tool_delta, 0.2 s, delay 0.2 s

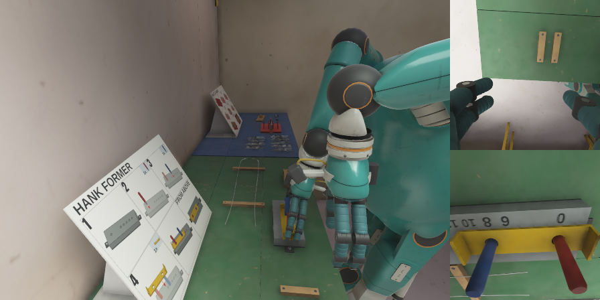R 167 452 684, -26 97 4, -14 1 -99, 126, tips 0 -95 132, 12 94 134, -12 93 134. L 174 291 379, 1 100 -1, 14 0 99, 81, tips 0 54 146, 12 -45 147, -12 -45 147. Base. Camera 494, -1 33 94, 100 3 0

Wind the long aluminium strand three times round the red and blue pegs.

R500500500t500499499i500501499m500501499 L500500500500500500470t500486500i500519500m500519500 B500500500
